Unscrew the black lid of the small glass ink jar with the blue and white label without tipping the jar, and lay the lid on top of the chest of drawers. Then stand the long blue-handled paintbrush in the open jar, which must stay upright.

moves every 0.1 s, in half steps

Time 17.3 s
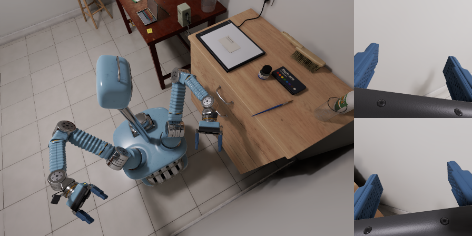C565 R403688237586507450449518416094e320708335 L520688296488507401401503512094e489707420

R500498500 L500498500
R500492500 L500494500
R500480500e500484500 L500482500e500482500
R500464500e500466500 L501464498e500464500
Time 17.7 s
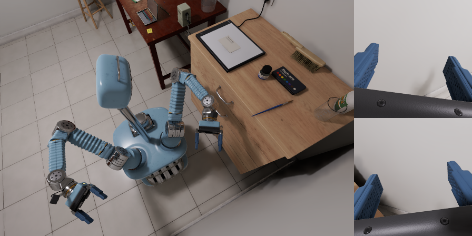C565 R403686237586507450449518416094e320707335 L520686296488507401401503512094e489706420

R501450498e500452500 L501448498e501450498
R500442500e504448499 L500442500e499448497
R500444500e504450499 L500442500e499450497
R500450500e502452501 L500448500e500454500
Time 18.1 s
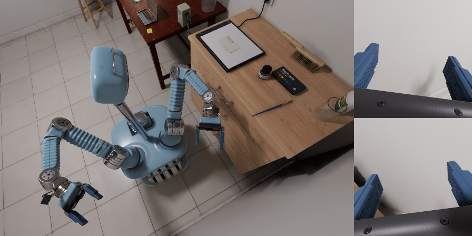C565 R402675237586507450449518416094e320698335 L520675296488507401401503512094e489697419

R501454498e498454499 L500454500e500454500
R500452500e498454499 L500454500e499454502
R500452500e498454499 L500452500e500454500
R500460500e497458501 L500458500e503458503
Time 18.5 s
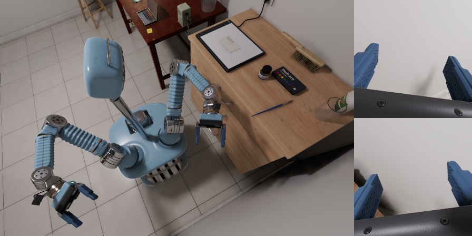C565 R403666237586507450449518416094e320689335 L520667296488507401401503512094e489688419

R501476498e496470501 L500476500e503472503
hold
hold
hold
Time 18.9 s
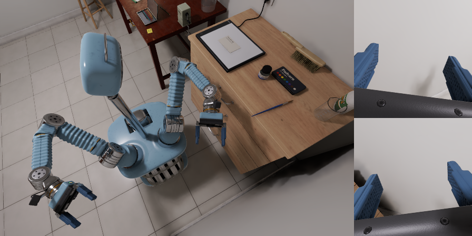C565 R403665236586507450449518416094e320685335 L520665296488507401401503512094e489684420

hold
hold
R509498510499498502478 L508494503501500496471
R524498522499494502500 L516492508505500493500
R549500541500488506500 L532486518510502484500
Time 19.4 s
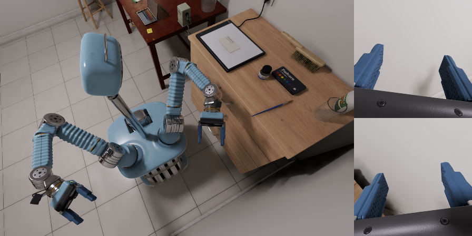C565 R404665238586508450450517415077e320685335 L520665296488508401401504512081e489683420

R570502558499484508500 L545482527513504477500
R588502573498480510500e507488494 L561476537516504468500
R598502581498478510500e505486487 L573472544520504463500
R602504587500476513500e508478479 L580468549524504458500
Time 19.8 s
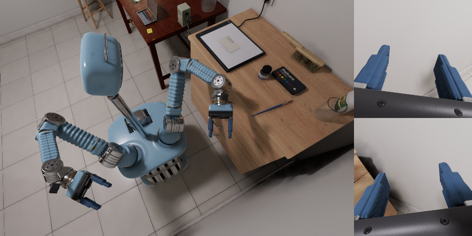C565 R420665251591513461460514410072e321683334 L532661303488521403404522516065e490679416

R602504587500474513500 L582468549524504458500
R602502588498474512500 L584468550525504456500
R601502586498474512500 L584468550524504458500
R602502588498474512500 L584468550525506456500e542472454
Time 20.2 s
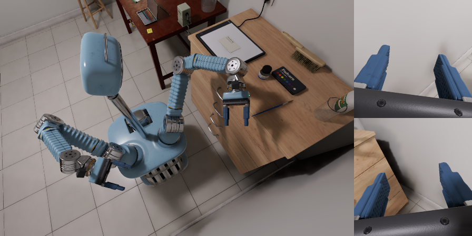C565 R440667268595521476474510404072e325676330 L548655313494539408414545525065e496672408

R602502588498474512500 L583468552525506456500e545476453
R602502588498474510500 L580472555523508455500
R600502588499474508500 L575474557523508455500
R601500586499472508500 L569480562524510453500
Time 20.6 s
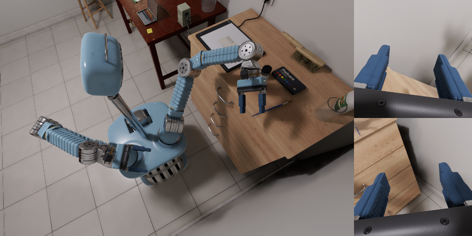C565 R460668284596528491489507401072e332666321 L564650324503553415432563537065e504668399

R601500586497472508500 L564482564524512451500
R602500587498472506500 L560488569524516451500
R601500586499472504500e580448421 L555490571524518451500
R601498584499472502500 L549496575524520451500
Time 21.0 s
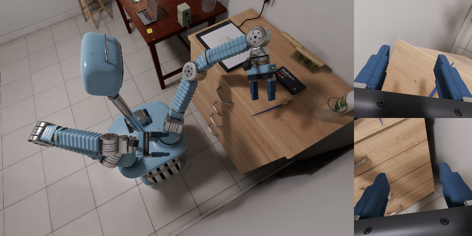C565 R480668301594533508506506400072e346656309 L576648337514563423459574553065e510665392

R603496585499470502500 L544500578527522450500
R601496584498470499500 L540504583527524450500
R599496583499470497500 L535506585527526448500
R599494583499470496500 L529512589527528448500
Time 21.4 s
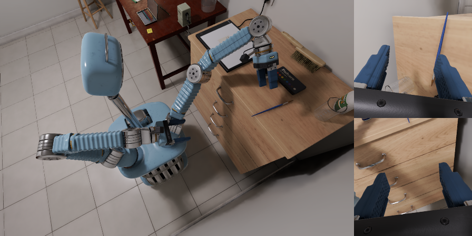C565 R499669316590534525525504403072e367649292 L584649353524569431493572569065e515666389

R603492585501468496500e645496436 L523516594527530448500
R605494585499468496500e646504462 L520520597527532448500
R603496585499468496500 L515522599527534448500
R603498580499470496500 L513524598530534447500
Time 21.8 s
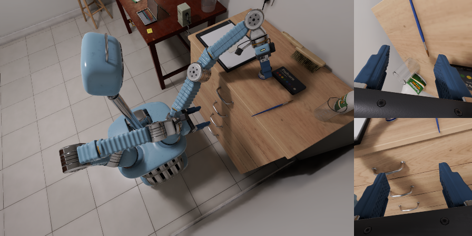C565 R520668333584533543545504411072e394649282 L589653372535570438531554578065e515669394

R601496580500470494500 L513524598530534447500
R602496582500468494500 L513522598530534447500
R601496580500468494500 L512522596529532451500
R595498573499472496500 L510518583525528456500
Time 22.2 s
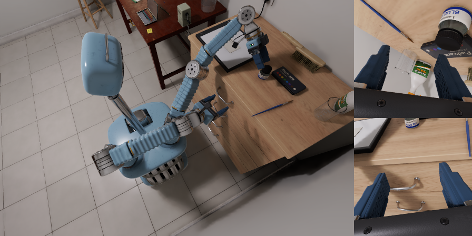C565 R539668348574532560563502422072e422658282 L592658391545568442562522575065e513674401

R581496564499476496500 L507514569521524465500
R561498548499482496500 L506508549516518474500
R540498530499488496500 L502506530510510484500
R519498513 L500500513505504491500
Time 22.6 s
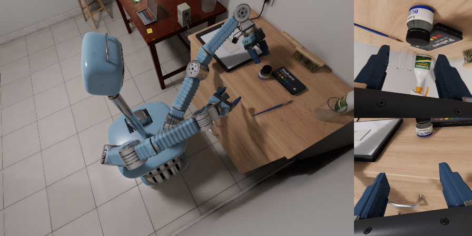C565 R552669358566531569572500431072e440668289 L593661401551565443574502567065e514677404

R504496506501498498500
L498496499
hold
hold
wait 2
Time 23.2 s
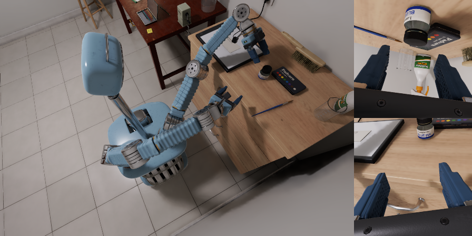C565 R553668359565530569573500432072e442669290 L593661402551564443574500567065e513677404

R496494499 L496494499
hold
hold
hold
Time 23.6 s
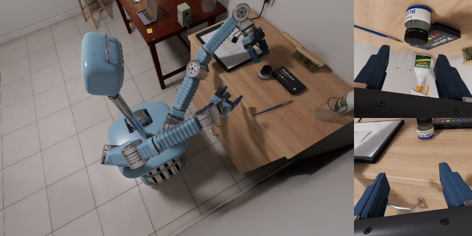C565 R553668358565530569573500432072e442669290 L593660402551564443574500567065e513677404

L499500496500500500497
L505504491
L514514484
L523520479498502499500
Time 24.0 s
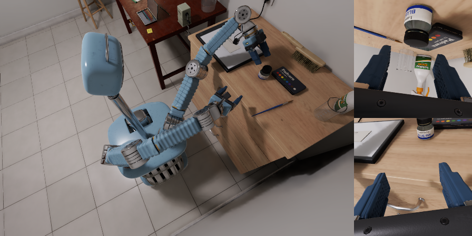C565 R553668358565530569573500432072e442669290 L595662400551565443574500567062e513677405

L529526474
L530526471
L525524473
L518520479
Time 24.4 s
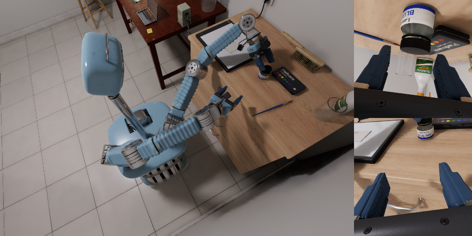C565 R553668359565530569573500432072e442669290 L601668394551564443575500566062e513681408

L512514485
L507508492
hold
L499498497
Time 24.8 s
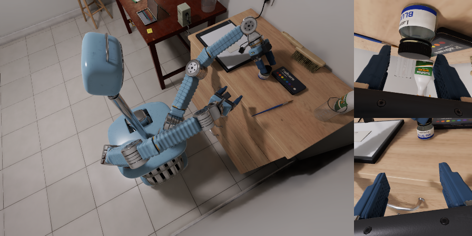C565 R553668358565530569573500432072e442669290 L603670393551564442575500566062e513682409

hold
L498496499500500500460
L497496501500500500460
L497496501500500500460
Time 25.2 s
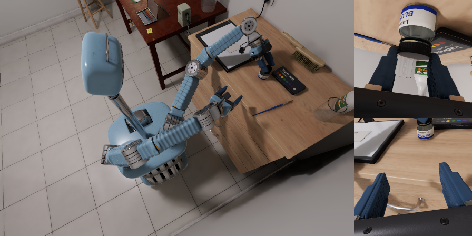C565 R553668358565530569573500432072e442669290 L603670393551564442575500566043e513682409

L496498499500500500460
L496498499500500500490
L496498499500500500490
L498498499500500500490
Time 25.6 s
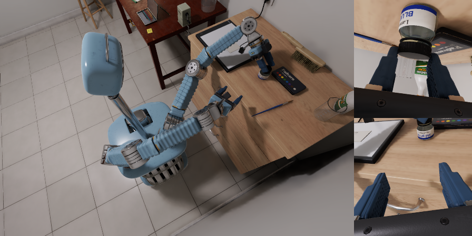C565 R553668359565530569573500432072e442669290 L603670393551564443575500567043e513682409

hold
hold
hold
hold
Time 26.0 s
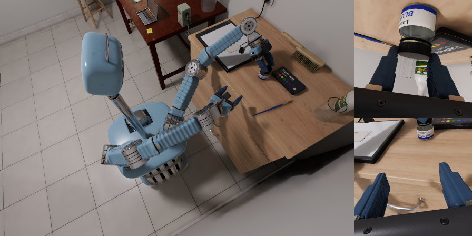C565 R553668359565530569573500432072e442669290 L603670393551564442575500567043e513682409

L489492496500504500500
L478488490500508500500
L459486479500514500500e490506511
L443490470500520500500
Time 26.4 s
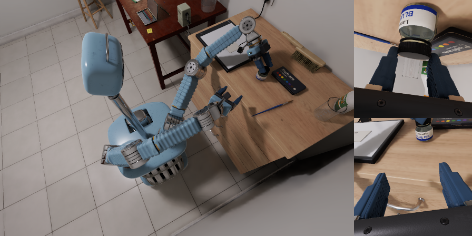C565 R553668358565530569573500432072e442669290 L598669390547564440579500562043e512682410

L431494466500524500500
L428496465500526500500
L428496463500526500500
L428496463500526500500
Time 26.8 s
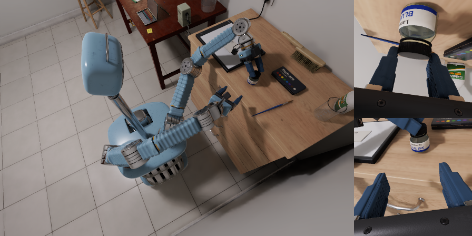C565 R553668359565530569573500432072e442669290 L585669383537565433588500548043e505684415

R502500507 L428496463498526499500
R507508515 L430496466498526499500
R519520530 L431496466499526502500
R527530542 L434498470499526502500
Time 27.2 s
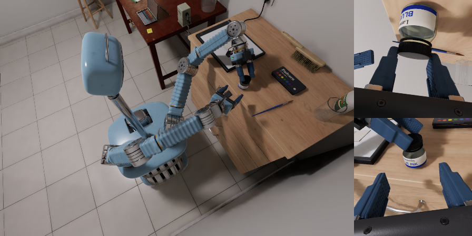C565 R556671362565530570573500432072e444670292 L572669377525564428594500533043e500687419

R536534554 L455502477500518500500
R538536559 L474506488
R540532555502500501500 L491504497500504500500
R538524548
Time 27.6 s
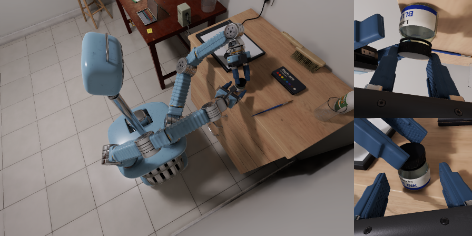C565 R564678373565530570573501432072e452678302 L567670375521564426596500527043e499689420

R532516540
R526510533
R518504521
R510500512
